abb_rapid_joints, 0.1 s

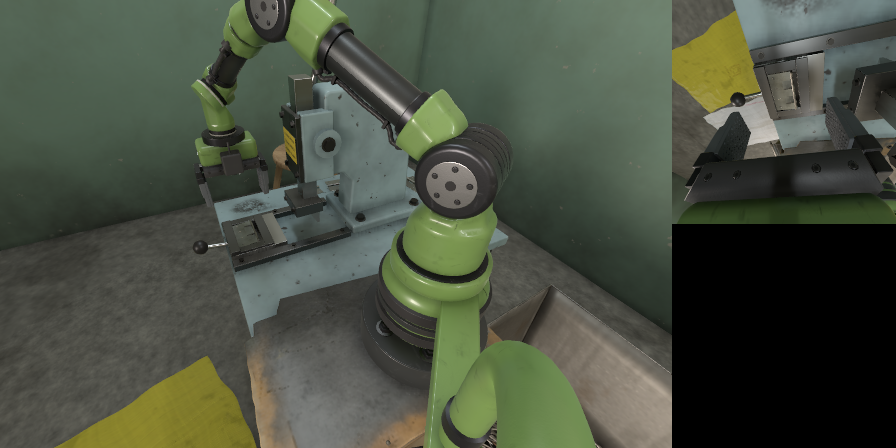R joints 16 55 76 -15 57 13, 377 -111 113, 0 0 -100, -70 -71 0, 94. Camera 29 298 420, 26 -75 -61, -94 -33 0
MoveAbsJ [16.4,54.8,76.3,-15.3,57.1,13.2], vmax, fine, tool0;
g_MoveTo 94.0;

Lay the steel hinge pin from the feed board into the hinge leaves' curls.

Stop;
